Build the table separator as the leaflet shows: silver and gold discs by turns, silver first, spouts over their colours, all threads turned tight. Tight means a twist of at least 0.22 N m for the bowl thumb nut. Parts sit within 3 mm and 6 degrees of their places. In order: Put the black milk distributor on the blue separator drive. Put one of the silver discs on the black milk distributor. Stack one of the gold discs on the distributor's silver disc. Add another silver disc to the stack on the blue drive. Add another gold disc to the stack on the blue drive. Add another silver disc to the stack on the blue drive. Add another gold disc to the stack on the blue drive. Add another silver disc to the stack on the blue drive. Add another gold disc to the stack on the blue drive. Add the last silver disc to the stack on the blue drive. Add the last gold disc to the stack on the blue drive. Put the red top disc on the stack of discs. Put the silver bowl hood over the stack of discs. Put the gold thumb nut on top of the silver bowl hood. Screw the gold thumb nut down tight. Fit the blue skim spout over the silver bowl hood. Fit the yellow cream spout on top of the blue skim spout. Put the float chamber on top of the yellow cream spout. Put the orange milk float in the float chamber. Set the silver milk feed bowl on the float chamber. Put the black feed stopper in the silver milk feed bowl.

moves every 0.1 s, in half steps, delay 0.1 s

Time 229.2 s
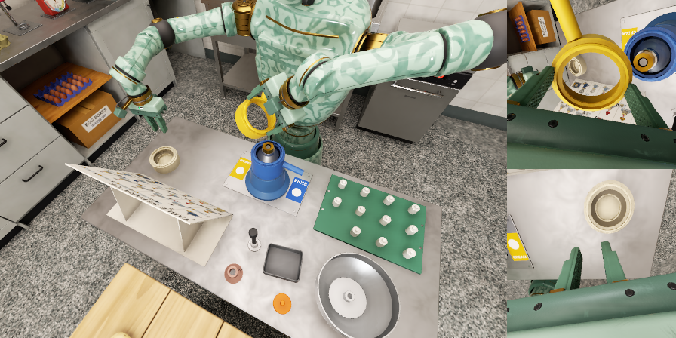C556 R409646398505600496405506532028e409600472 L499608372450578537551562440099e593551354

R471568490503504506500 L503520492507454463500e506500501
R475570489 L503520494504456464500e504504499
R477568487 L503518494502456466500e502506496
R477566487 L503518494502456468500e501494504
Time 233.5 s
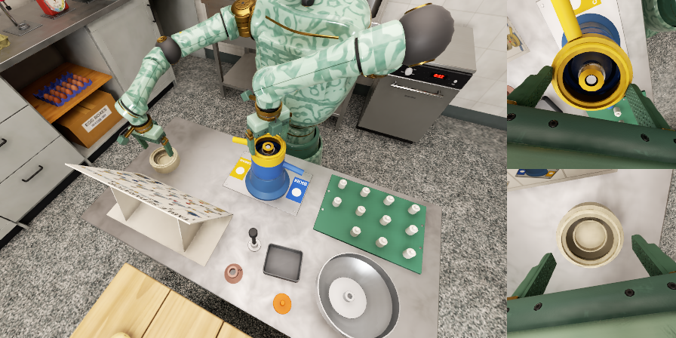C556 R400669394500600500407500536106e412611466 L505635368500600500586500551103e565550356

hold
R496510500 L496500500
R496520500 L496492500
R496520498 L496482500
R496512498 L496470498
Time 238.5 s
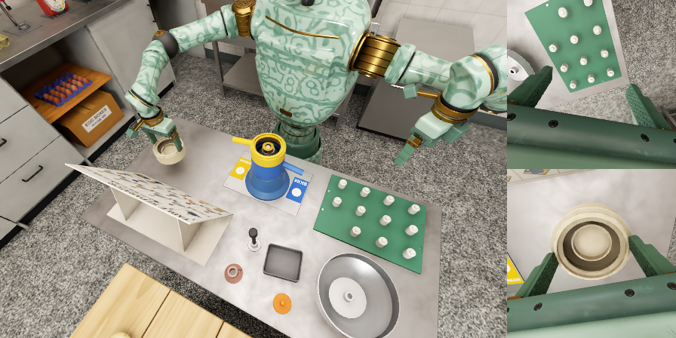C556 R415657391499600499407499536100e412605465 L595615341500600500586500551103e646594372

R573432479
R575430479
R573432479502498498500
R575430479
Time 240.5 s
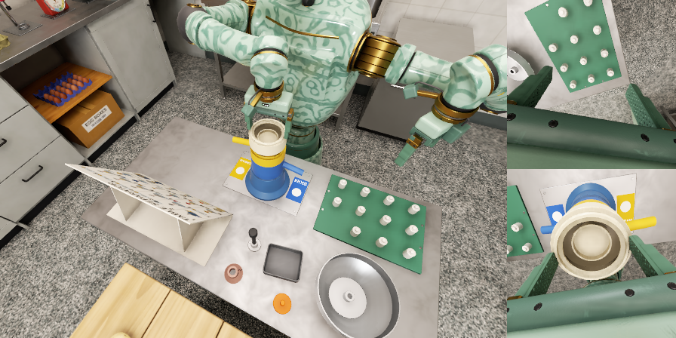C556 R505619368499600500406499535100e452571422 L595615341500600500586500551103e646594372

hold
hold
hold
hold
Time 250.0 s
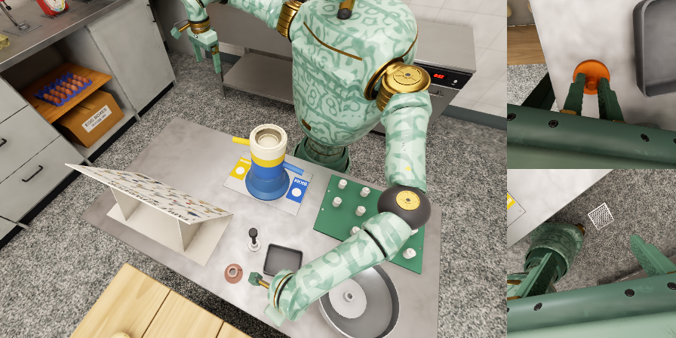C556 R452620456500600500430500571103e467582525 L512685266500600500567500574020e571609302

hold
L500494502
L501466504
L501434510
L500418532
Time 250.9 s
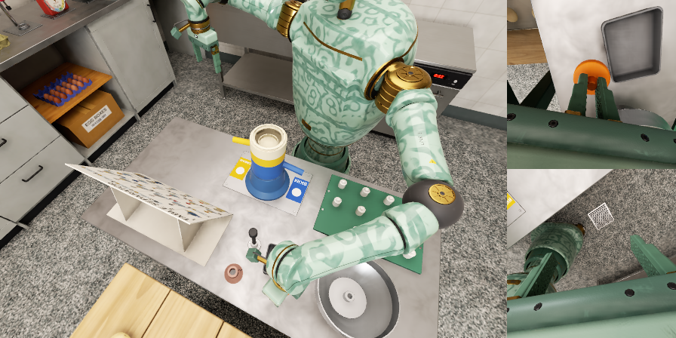C556 R452620456500600500430500571103e467582525 L511665277500600499569501573013e579599300

L497434584502516498500
L497436586502518500500
L495436586502518500500
L495434586500518498500
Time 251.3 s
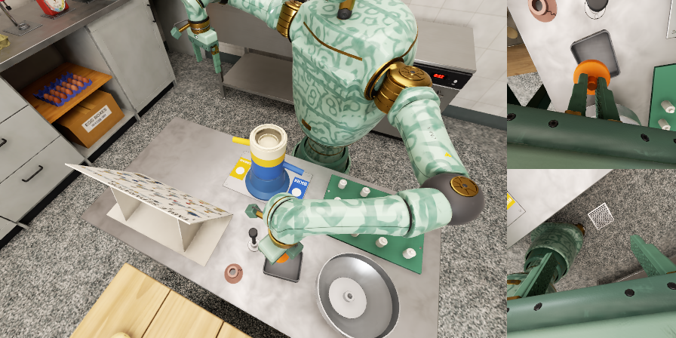C556 R452620456500600500430500571103e467582525 L510651295500600499577501564013e583593299

L495432586500520498500
L495434586502520498500e481464506
L495434588502520500500
L495434588502522500500
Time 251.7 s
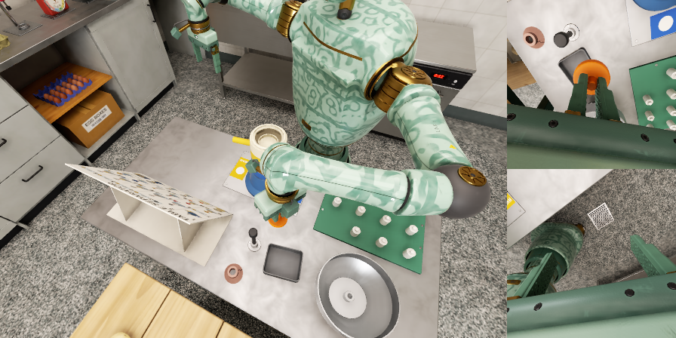C556 R452620456500600500430500571103e467582525 L509637313500600499585500552013e580586300

L495434588502522498500
L495436586500520498500
L495440590500518500500
L494452596502518500500
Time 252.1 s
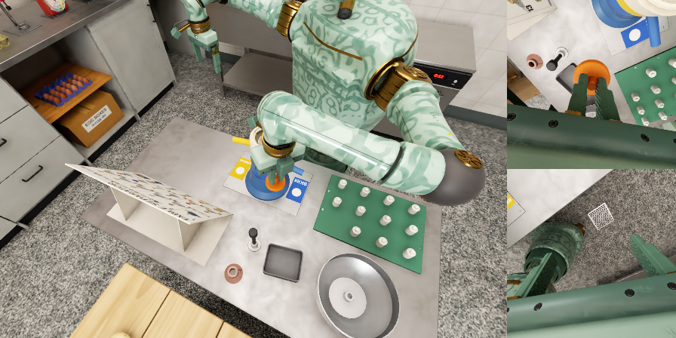C556 R452620456500600500430500571103e467582525 L508622332500600499592500538013e573578302

L493464600502518500500
L493480604502516500500
L495494606502516500500
L496504594502512498500
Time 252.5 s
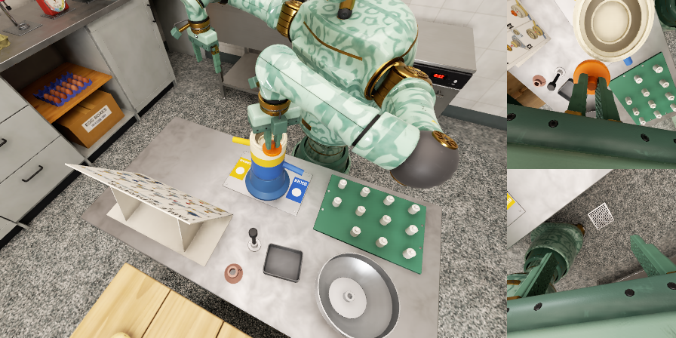C556 R452620456500600500430500571103e467582525 L507615350500600499596501528013e561573308

L495506574502506500500
L497504542502502500500
hold
hold
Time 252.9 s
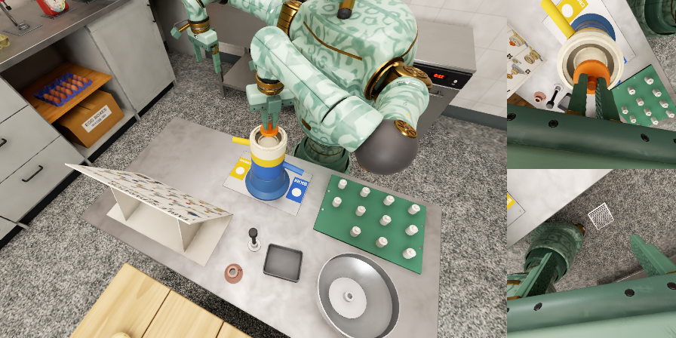C556 R452620456500600500430500571103e467582525 L505615368500600499598500521013e550573313

hold
L498526498
L498552498
L498552498
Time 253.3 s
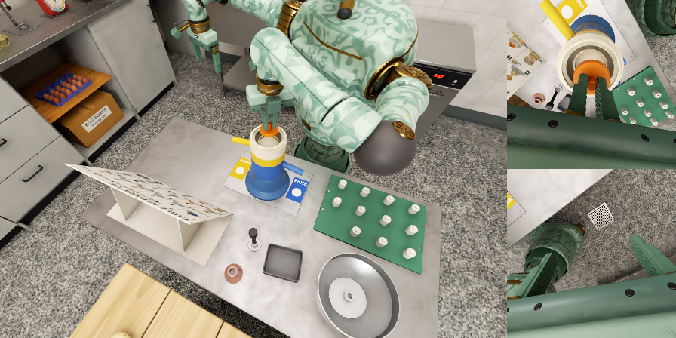C556 R452620456500600500430500571103e467582525 L505618369500600500598500521013e550575313

L500540498
L502528500
L502520500
L500512500
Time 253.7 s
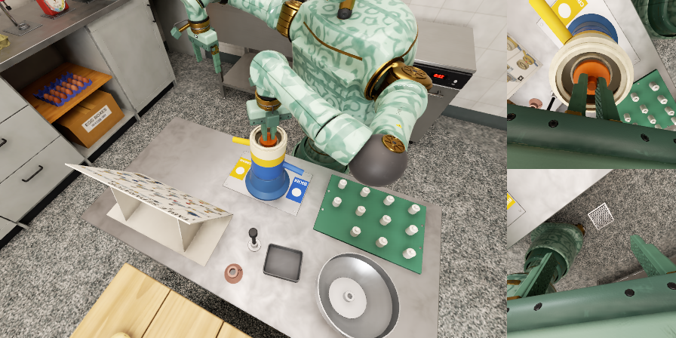C556 R452620456500600500430500571103e467582525 L505627369500600500598500521013e549581312

hold
hold
hold
L502498500500500500537
hold
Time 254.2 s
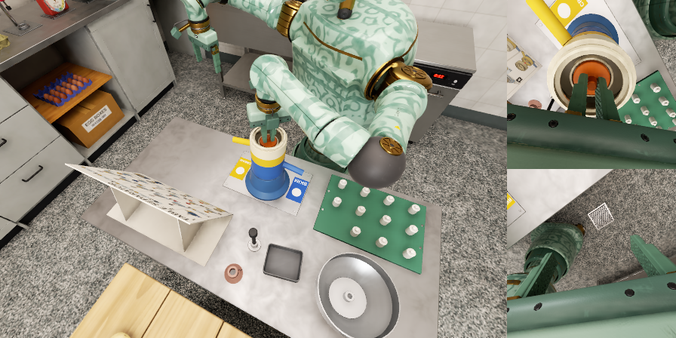C556 R452620456500600500430500571103e467582525 L505629368500600500598500521013e549582312

hold
hold
L500482500
L502450498
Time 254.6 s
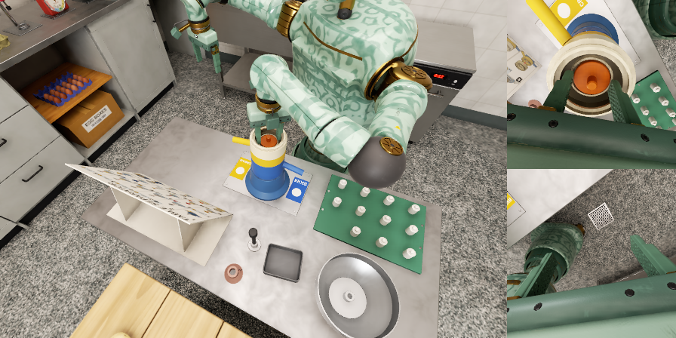C556 R452620456500600500430500571103e467582525 L505629368500600500598500521050e549582312

L512438481
L529450449
L544474423
L551494412
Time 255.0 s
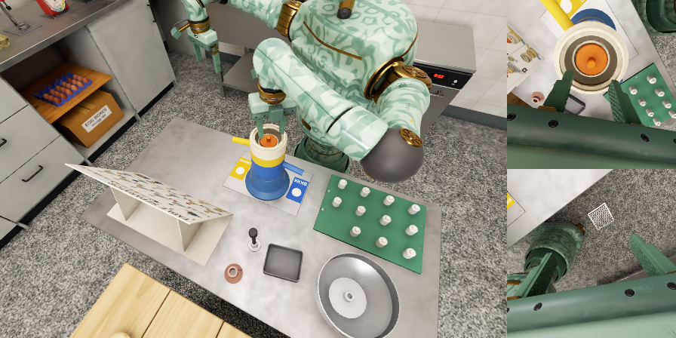C556 R452620456500600500430500571103e467582525 L508618363500600500598500521050e555576310

L552506408
L552514410
L552524410
L549532411
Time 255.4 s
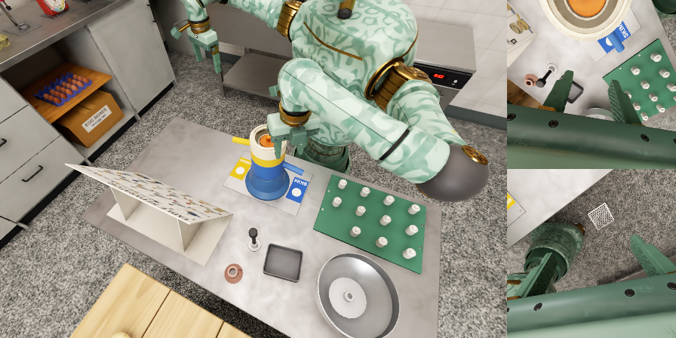C556 R452620456500600500430500571103e467582525 L517618346500600501598500521050e577578302

L549538413
L549542413
L547544413
L547544413
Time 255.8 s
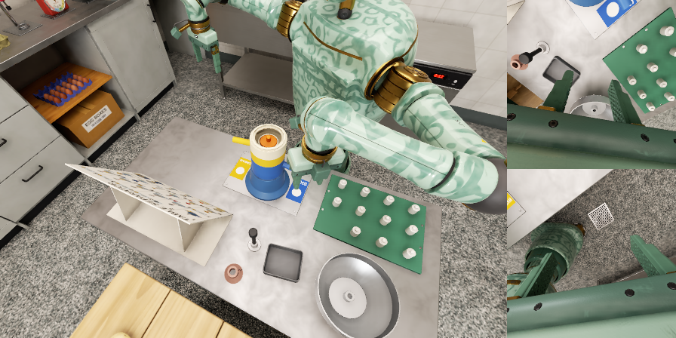C556 R452620456500600500430500571103e467582525 L528625327500600501598500521050e596584300

L547544415
L549546415
L549546415
L547544413
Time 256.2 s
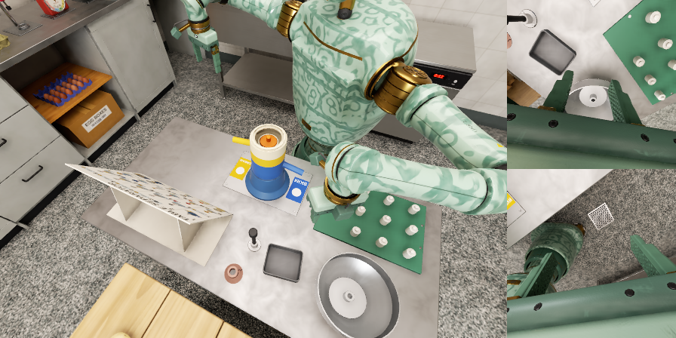C556 R452620456500600500430500571103e467582525 L539636306500600501598500521050e611590302

L547544415
L547544413
L549544411
L549544413
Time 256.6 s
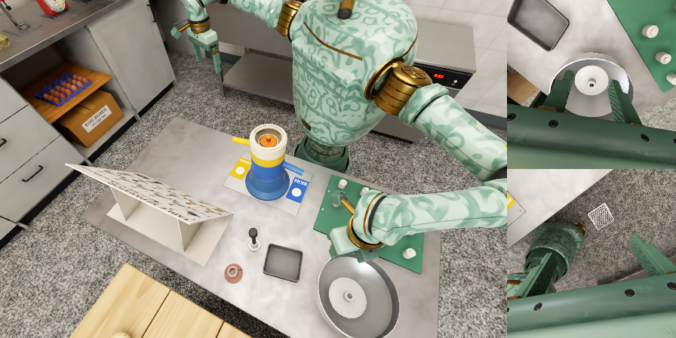C556 R452620456500600500430500571103e467582525 L549646288500600501598500521050e620594304

L541546427
L529548447
L518538468
L508518487
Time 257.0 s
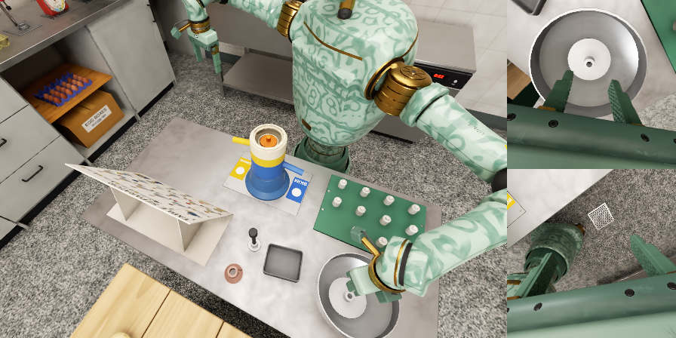C556 R452620456500600500430500571103e467582525 L558656272500600501598500521050e622595305

hold
hold
L496536500
L494572497
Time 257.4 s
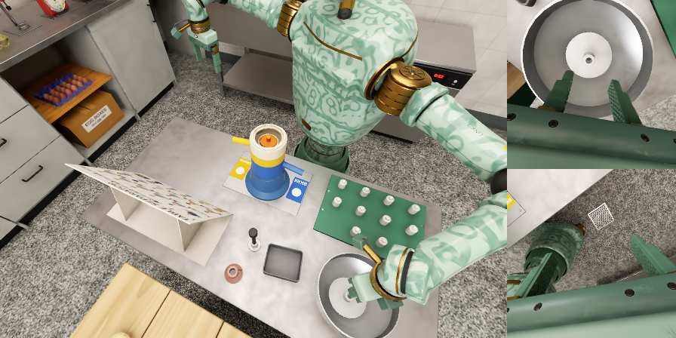C556 R452620456500600500430500571103e467582525 L559658270500600500598500521050e622595305

L494592497
L498594500
L500584500
L500564500
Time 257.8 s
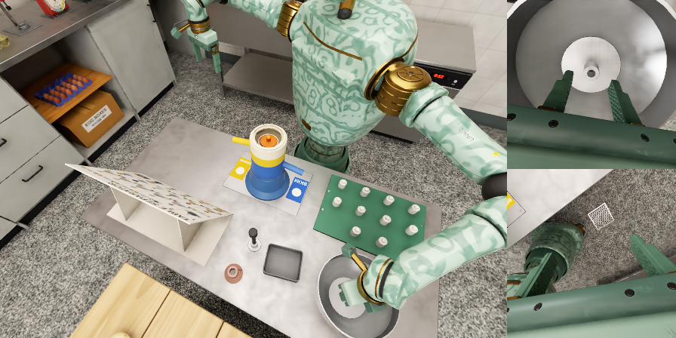C556 R452620456500600500430500571103e467582525 L558674270501600501598499521050e617598303

L500536500
hold
hold
hold
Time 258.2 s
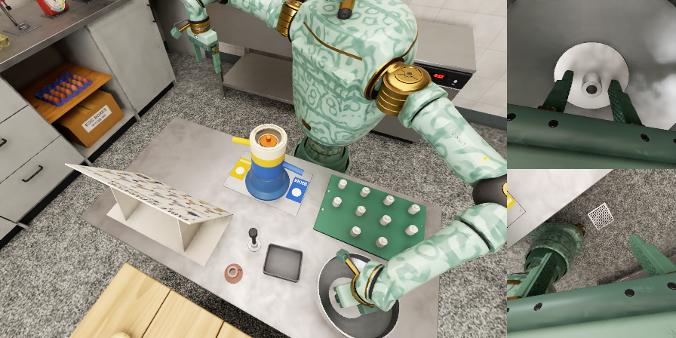C556 R452620456500600500430500571103e467582525 L558685270501600500598499521050e615599303

L500500500500500502460
L500500500500500502460
L502500500500500500462
hold
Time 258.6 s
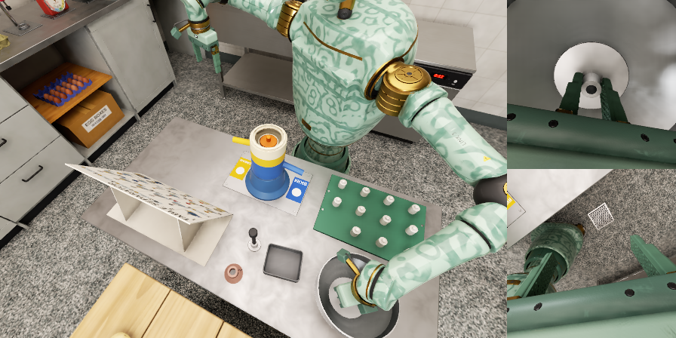C556 R452620456500600500430500571103e467582525 L558685270500600500598500521026e615599303

L500494500
L500466502
L497432508
L489414527
L476410543
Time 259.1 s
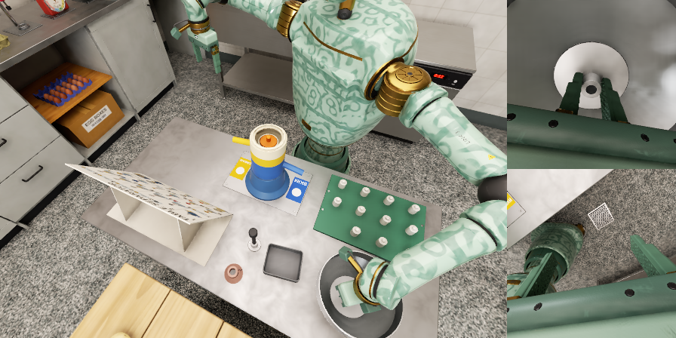C556 R452620455500600500430500571103e467582525 L558678270500600500598500521025e617598303

L468414559
L465422566
L463426572
L461428574
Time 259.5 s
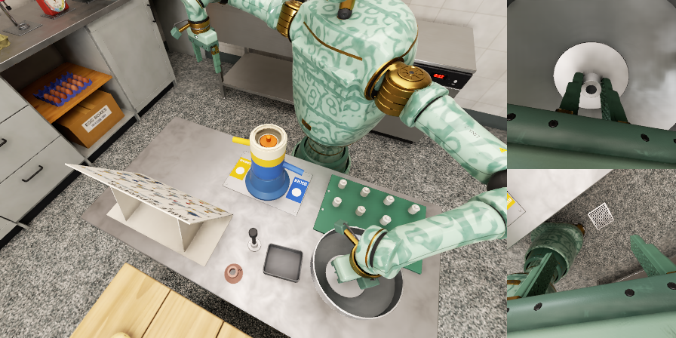C556 R452620456500600500430500571103e467582525 L552660282500600500598500521025e620596305

L461428572
L462426574
L462428574e464480485
L462428574
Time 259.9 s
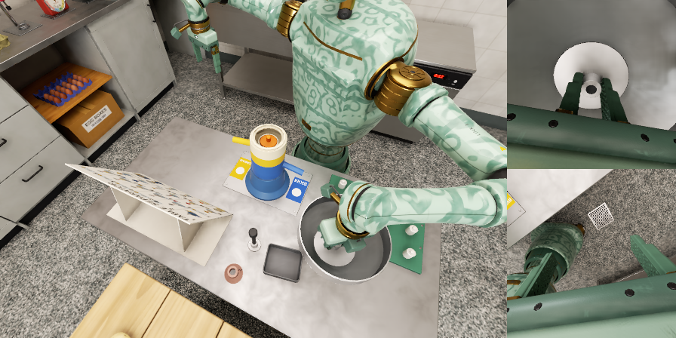C556 R452620456500600500430500571103e467582525 L543645297500600500598500521025e616594303

L463428572
L462428574
L461428574500502500500
L461430574
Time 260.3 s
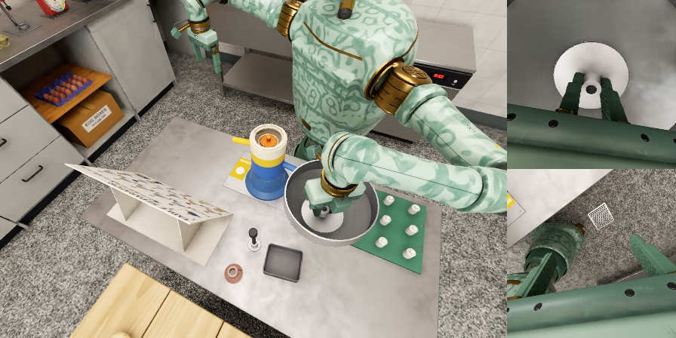C556 R452620456500600500430500571103e467582525 L536632311500600500598500521025e605589300

L460436578
L457444583e419460502
L453460589e412466507
L452476593e408476513
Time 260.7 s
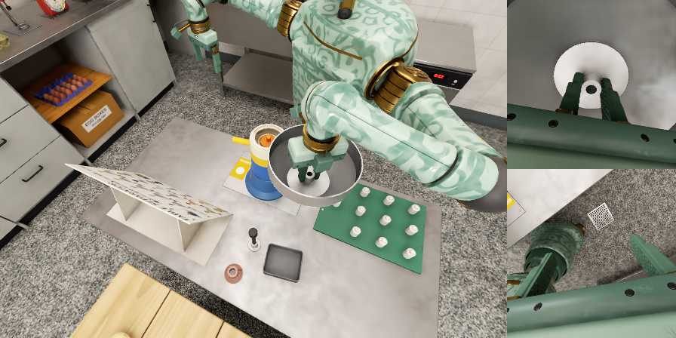C556 R452620456500600500430500571103e467582525 L526616329500600499598500520025e589581300

L452490595e405486518
L450498594502500500500
L450504596
L452504597
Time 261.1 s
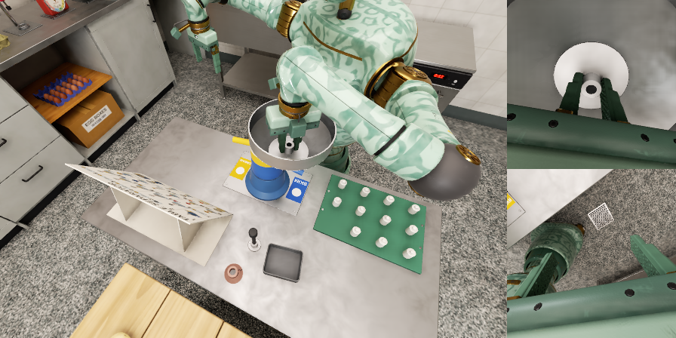C556 R452620456500600500430500571103e467582525 L517614347500600499598500520025e568577304

L457504585
L465502566
L481500538
hold
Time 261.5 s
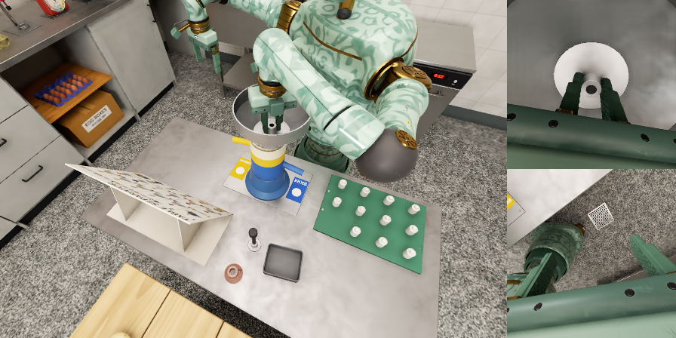C556 R452620456500600500430500571103e467582525 L506615367500600499598500520025e550577312

hold
hold
L500516502
L498534504
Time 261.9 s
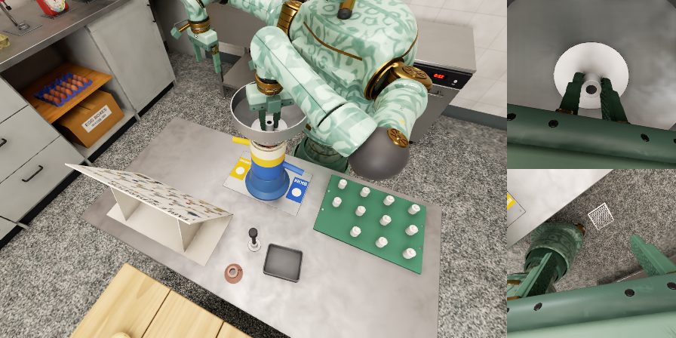C556 R452620456500600500430500571103e467582525 L505615368500600500598500520025e549577313

L500534502
L502520500
L502508500
hold
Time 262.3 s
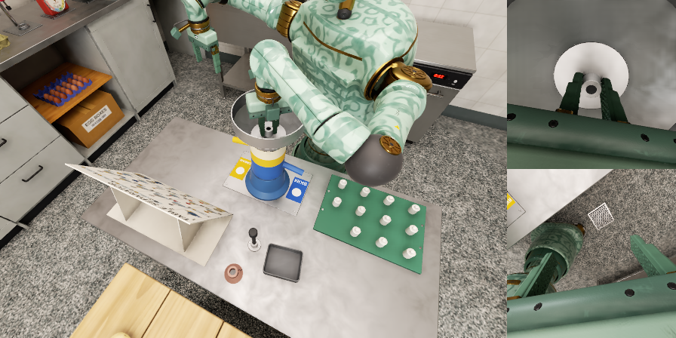C556 R452620456500600500430500571103e467582525 L505622369500600500598500520025e548581313

hold
L502500502500500500525
hold
hold
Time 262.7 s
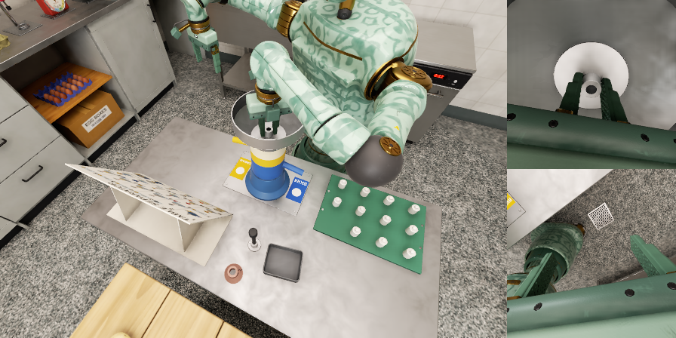C556 R452620456500600500430500571103e467582525 L505622369500600500598500520040e548581312

L500500500
L500494500
L502464500
L502430500
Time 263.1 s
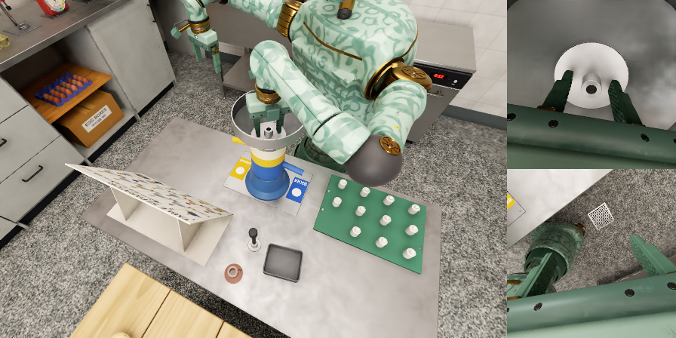C556 R452620456500600500430500571103e467582525 L505622369500600500598500520050e548581313

L500406500
L500398496
L497408477
L492426453
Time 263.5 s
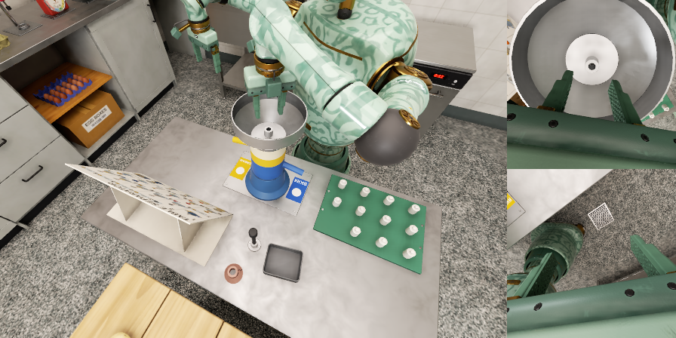C556 R452620456500600500430500571103e467582525 L505604369500600500598500520050e550569315

L486458422
L480486401
L477502390
L479508393
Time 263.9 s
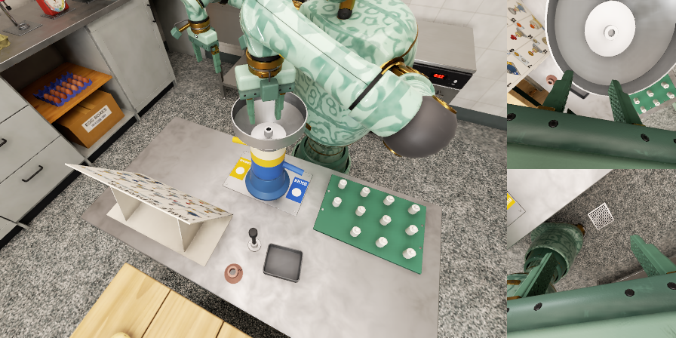C556 R452620456500600500430500571103e467582525 L501593350500600501598500520050e558562314

L480524399
L482546405
L484570419
L486588436
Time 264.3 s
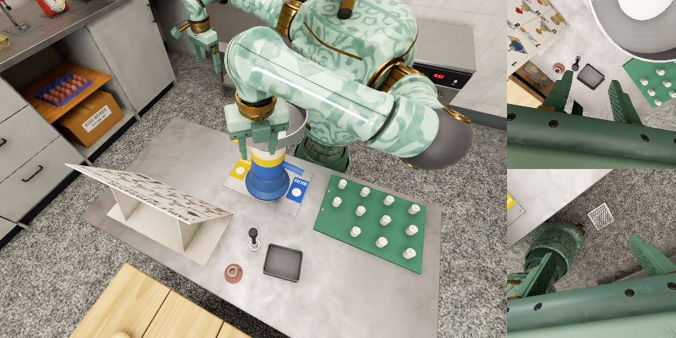C556 R452620456500600500430500571103e467582525 L497600329500600501598500520050e563565310

L488598450
L491602457
L493604459
L493604459
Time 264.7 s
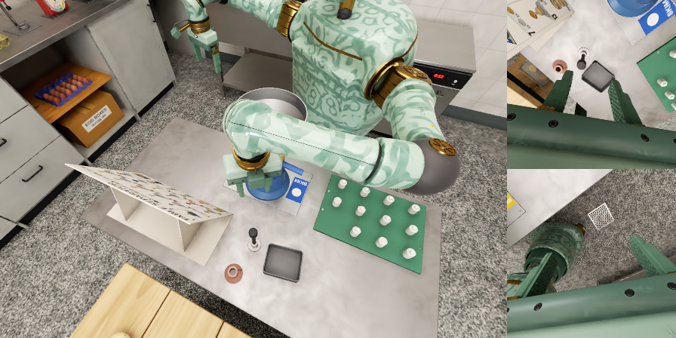C556 R452620456500600500430500571103e467582525 L495619319500600501598500520050e565577305

L493602463
L494602465
L495590475
L496572483
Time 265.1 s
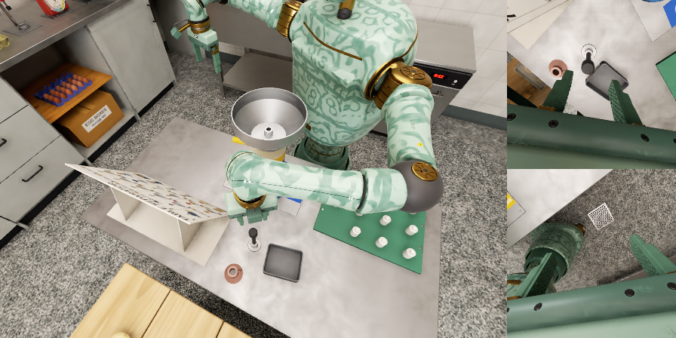C556 R452620456500600500430500571103e467582525 L493644310501600500598499520050e565588303

L499540494
hold
L502500500
hold
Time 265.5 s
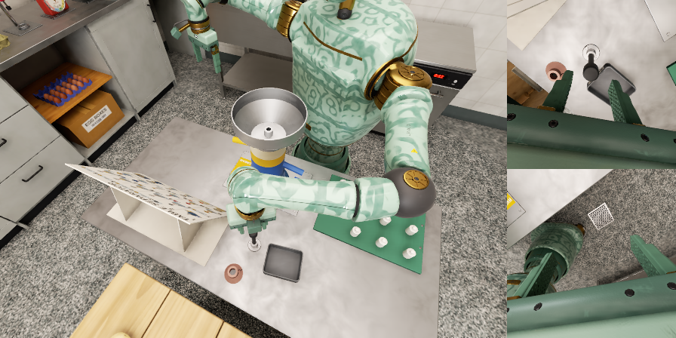C556 R452620456500600500430500571103e467582525 L492652308500600500598500520050e565594303

L500504500500500500496
L500526502
L500548502
L498554500
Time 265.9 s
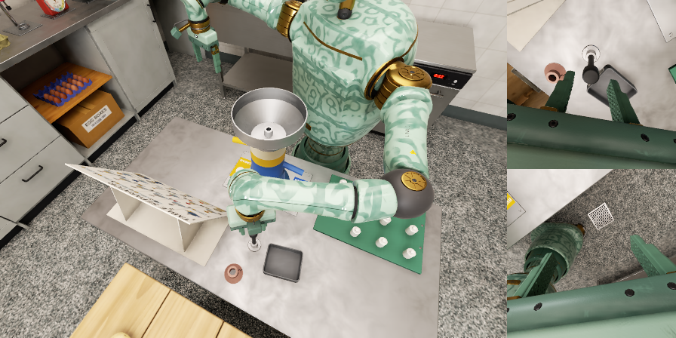C556 R452620456500600500430500571103e467582525 L492656308500600500598500520046e565595303

L500544500
L502524502
L502508500
hold
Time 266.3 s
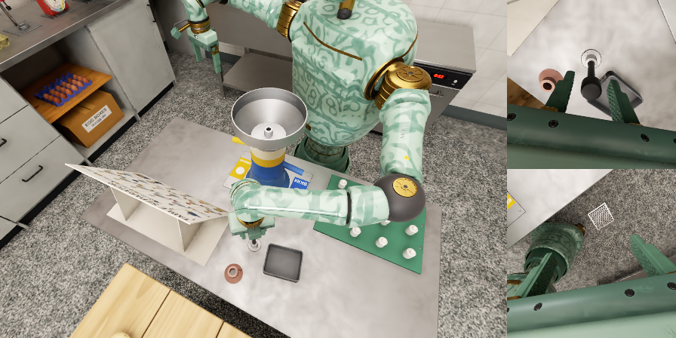C556 R452620456500600500430500571103e467582525 L492664308500600500598500520046e564600303

L500498500
L500498502500500500460
L500498502500500500460
L502498500500500500460
L502498500500500500490
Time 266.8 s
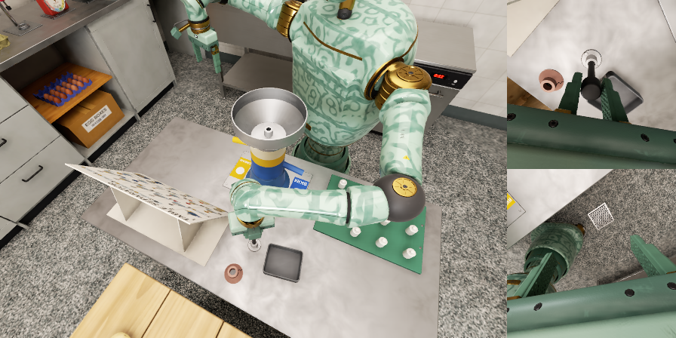C556 R452620456500600500430500571103e467582525 L492664308500600500598500520024e564600303

L500492500500500500490
L500464500500500500490
L502432502
L503408506
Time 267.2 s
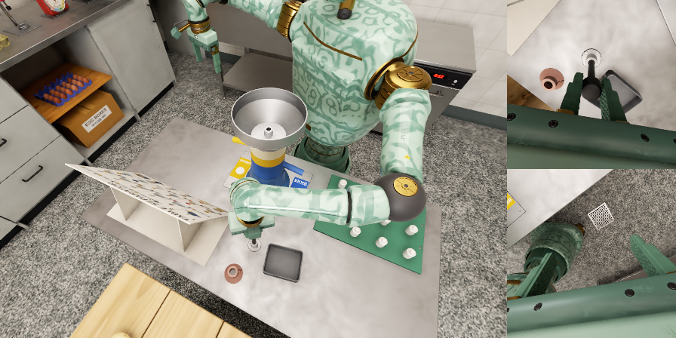C556 R452620456500600500430500571103e467582525 L492661308500600500598500520024e564598303

L504398515
L505394525
L508394531
L508394533
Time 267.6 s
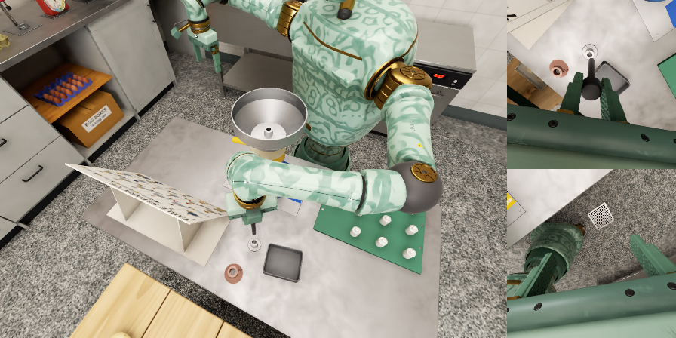C556 R452620456500600500430500571103e467582525 L493642310500600500598500520024e565588303

L508396533
L508394533
L508396533
L508396533
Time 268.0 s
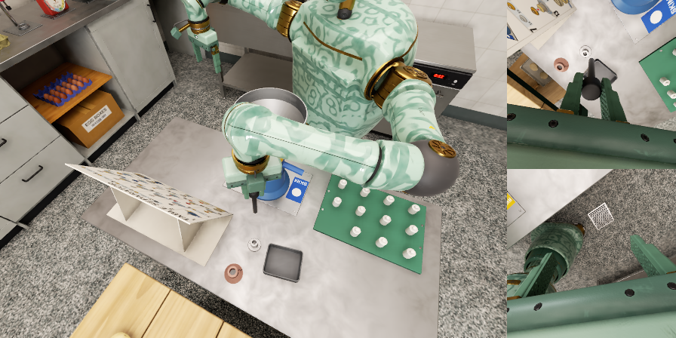C556 R452620456500600500430500571103e467582525 L494616318500600500598500520024e564576306

L508396531
L508396531
L508396533
L507398537
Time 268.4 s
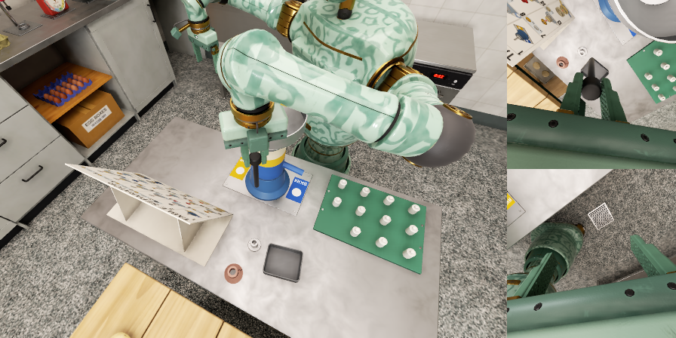C556 R452620456500600500430500571103e467582525 L496596324500600500598500520024e563562311

L508402545
L514420564
L520440583
L522466596
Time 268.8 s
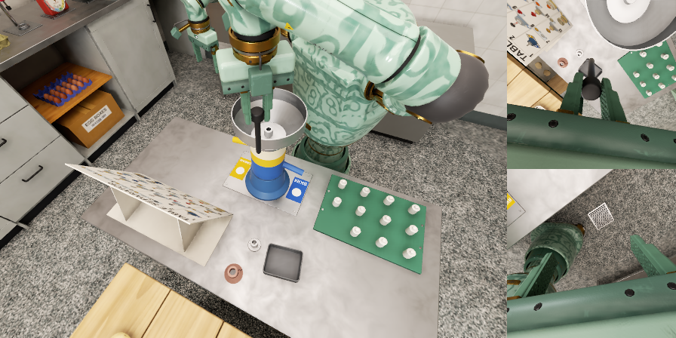C556 R452620456500600500430500571103e467582525 L498573335500600500598500521024e562549321

L524486602
L523498606e484490518
L524506602
L519526575
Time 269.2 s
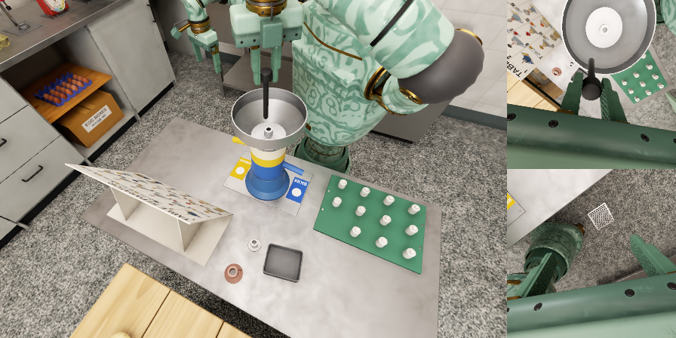C556 R452620456500600500430500571103e467582525 L502568354500600500598500520024e560545325

L511546544
L504534517
L501512504
hold
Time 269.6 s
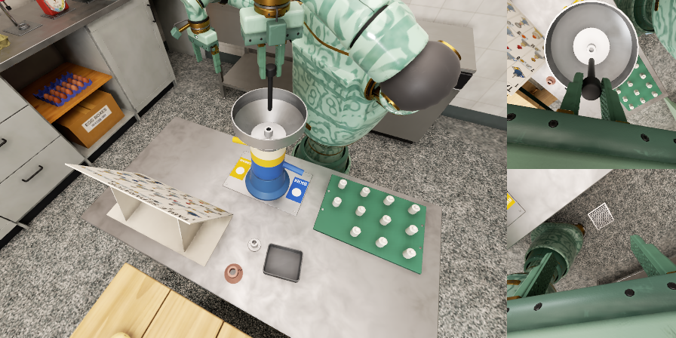C556 R452620455500600500430500571103e467582525 L505575368500600500598500520024e555549325

hold
hold
hold
hold
